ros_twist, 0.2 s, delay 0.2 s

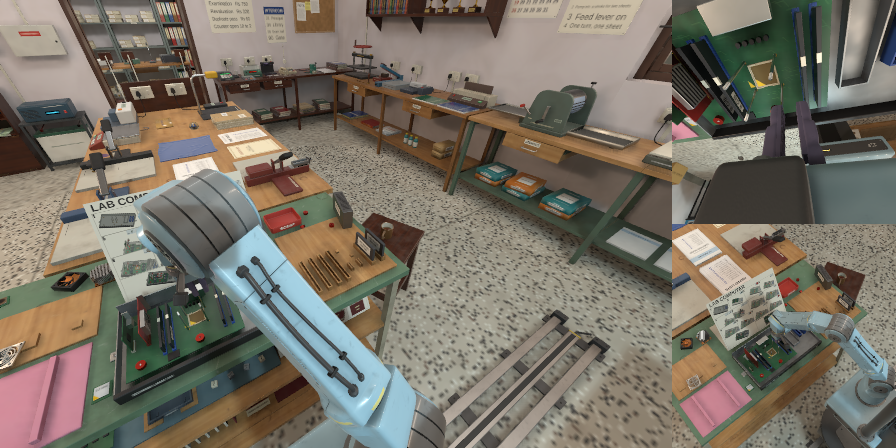R 561 216 119, 1 -1 -100, -1 -100 1, 13. Base. Camera 13 140 666, 67 -41 -62, -52 -85 0

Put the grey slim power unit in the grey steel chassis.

twist: {linear: {x: 0.000, y: 0.000, z: 0.000}, angular: {x: 0.00, y: 0.00, z: 0.00}}
gripper: {position: 0.013}
cmd_vel: {linear: {x: 0.000, y: -0.238}, angular: {z: 0.00}}
